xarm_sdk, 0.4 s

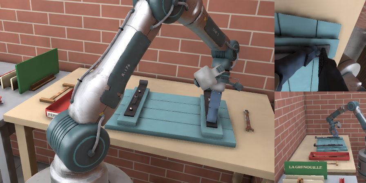R 406 -332 57, -37 4 -93, -92 9 37, 11. Base. Camera -460 -280 518, 88 23 -41, 27 -96 4
arm.set_servo_cartesian([405.7, -331.9, 57.2, 158.2, 0.2, -95.4])
arm.set_gripper_position(106)
base.move(0.0, 0.0, 0.0)

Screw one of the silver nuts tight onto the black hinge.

arm.set_servo_cartesian([406.5, -328.9, 52.8, 158.0, 0.1, -142.6])
arm.set_gripper_position(89)
base.move(0.0, -0.1, 0.0)
